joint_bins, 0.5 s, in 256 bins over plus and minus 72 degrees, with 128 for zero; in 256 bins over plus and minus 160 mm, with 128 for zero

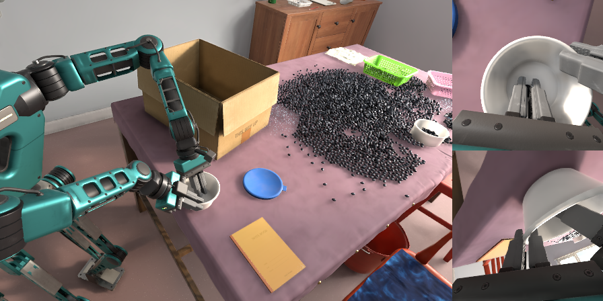R joints 97 -5 -118 82 -132 45 -74, 534 153 53, 63 37 -69, -27 93 25, 11. L joints 104 52 -125 104 82 -41 -156, 517 222 27, 38 -23 -90, -52 -86 0, 10. Torso joints 120. Camera 713 -289 688, -18 73 -66, 95 30 8

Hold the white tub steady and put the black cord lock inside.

128 128 128 128 128 128 128 23 128 128 128 128 128 128 128 67 128
